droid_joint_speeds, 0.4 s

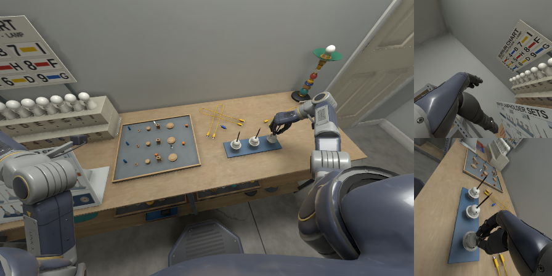R joints 53 58 -33 35 64 -95 -100, 505 -468 106, 0 0 -100, 41 91 0, 3, tips 15 36 125, 24 53 126, 7 54 126, -10 40 66, -22 39 59. L joints 82 28 -73 134 -39 -82 33, 398 457 393, 34 71 -62, -45 -46 -77, 96, tips 15 12 123, 21 -106 124, 4 -106 125, -13 -107 122, -28 -104 102. Torso joints 609. Base. Head -11 54. Camera 105 -15 711, 58 -12 -81, -20 -98 0

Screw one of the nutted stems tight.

[0.36, -0.68, 0.03, 1.21, -0.45, 0.58, 1.62, 1.00, 0.000, 0.032, -0.006, -0.002, -0.002, -0.005, -0.003, -0.012, -0.007, 0.000, 0.000, -0.008, 0.001, -0.002, -0.006, -0.01, 0.01, 0.01, 0.00, 0.01, 0.00, 0.00, 0.00, 0.000, 0.000, 0.000, 0.000, 0.000, 0.000, 0.000, 0.000, 0.000, 0.000, 0.000, 0.000, 0.000, 0.000, 0.000, -0.001, 0.000, 0.000, 0.000, 0.00, 0.00]
